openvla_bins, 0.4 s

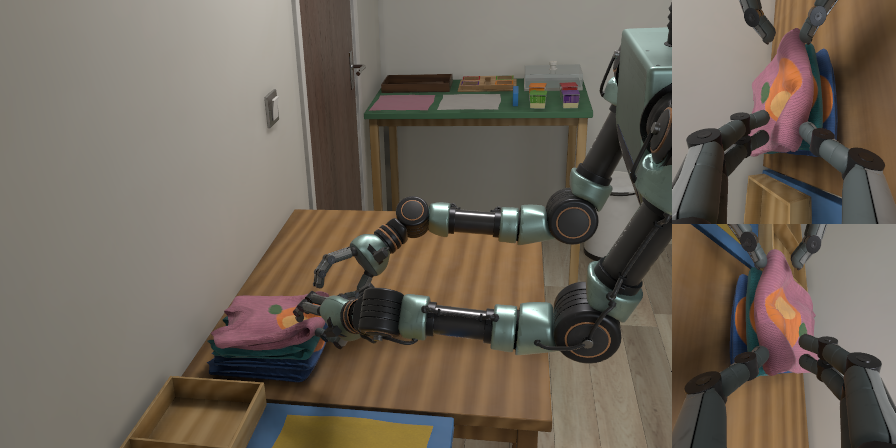R -16 134 1566, -75 63 -18, -60 -77 -20, 30, tips 0 -24 146, 12 23 147, -12 23 147. L -43 186 1454, -50 18 85, 60 77 20, 30, tips 0 24 145, 12 -23 147, -12 -23 147. Base. Camera 861, -7 -92 -39

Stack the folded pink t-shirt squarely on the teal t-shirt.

143 126 124 129 129 126 60 128 128 128 128 128 128 128 128 128 144 127 122 128 129 126 60 128 128 128 128 128 128 128 128 128 128 128 128
